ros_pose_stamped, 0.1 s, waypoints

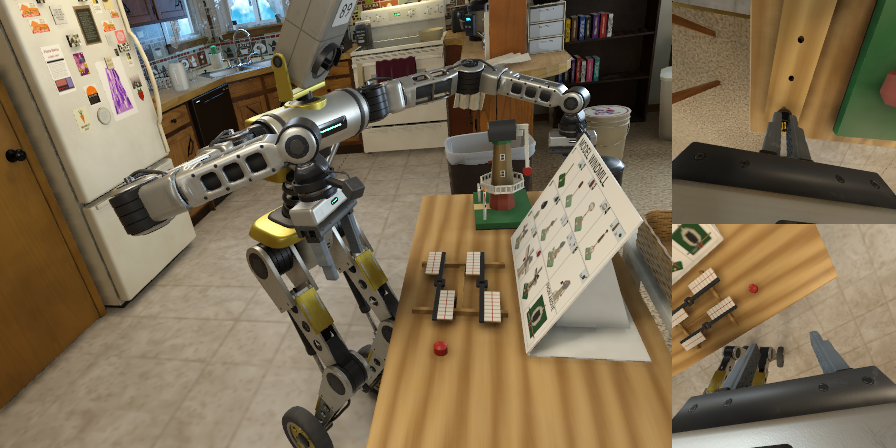R 423 -299 231, 15 9 -98, 21 -98 -5, 70. L 468 529 73, 0 -1 -100, -91 -42 1, 9. Base. Camera 934 -745 624, -68 59 -43, 70 70 -16
right_pose: {position: {x: 0.4228, y: -0.2987, z: 0.2311}, orientation: {x: -0.991, y: -0.105, z: -0.081, w: 0.035}}
right_gripper: {position: 0.0701}
left_pose: {position: {x: 0.4683, y: 0.5287, z: 0.0731}, orientation: {x: 0.843, y: -0.538, z: 0.001, w: 0.004}}
left_gripper: {position: 0.0088}
base: {forward: 0.0000, left: 0.0000, turn_left: 0.000}

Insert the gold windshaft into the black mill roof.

right_pose: {position: {x: 0.4234, y: -0.2986, z: 0.2312}, orientation: {x: -0.991, y: -0.098, z: -0.078, w: 0.035}}
left_pose: {position: {x: 0.4681, y: 0.5285, z: 0.0727}, orientation: {x: 0.846, y: -0.534, z: -0.002, w: -0.001}}
left_gripper: {position: 0.0000}
